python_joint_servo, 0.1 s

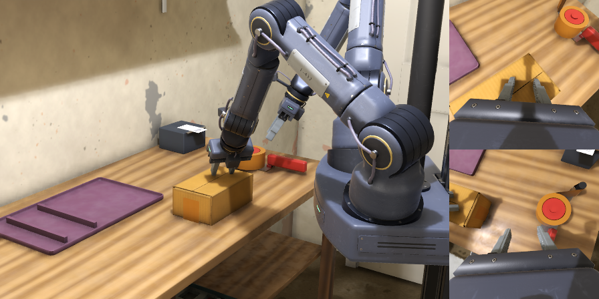R joints 107 15 43 129 45 14 -110, 269 -471 141, 50 -1 -87, -8 -100 -3, 55. L joints -44 69 0 93 -59 -4 32, 402 -264 96, 21 -59 -78, -94 -33 0, 39. Torso joints 585. Base. Camera 339 1385 691, 3 -95 -31, -100 -4 2
right.servo_j([1.872, 0.268, 0.752, 2.246, 0.790, 0.246, -1.919])
right.gripper.move(0.055)
left.servo_j([-0.773, 1.203, 0.005, 1.616, -1.038, -0.063, 0.554])
left.gripper.move(0.039)
torso.move(0.585)
base.move(0.000, 0.000, 0.000)

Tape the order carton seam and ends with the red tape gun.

right.servo_j([1.946, 0.292, 0.775, 2.243, 0.873, 0.175, -1.924])
left.servo_j([-0.772, 1.210, 0.005, 1.613, -1.037, -0.053, 0.556])
left.gripper.move(0.040)
